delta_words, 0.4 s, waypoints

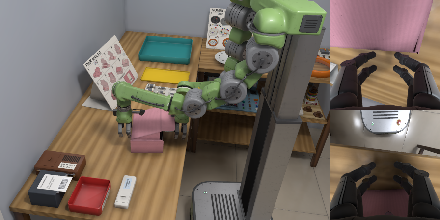R 102 1047 1320, -6 100 0, 0 0 -100, 40, tips 18 -28 147, 18 28 146, -18 28 147, -18 -28 147. L -156 988 1262, -1 98 20, -1 20 -98, 40, tips 19 28 147, 18 -28 146, -18 -28 146, -18 28 146. Base. Camera 1070, 2 57 82, 100 -3 0

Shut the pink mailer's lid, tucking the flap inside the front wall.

R left 2 tipaway 0t500499500i500500500r500500500 L right 32 up 43 near 5 tipnear 3 tipleft 1 close 1t500499500i500500501m500500501r500500501 B500500500
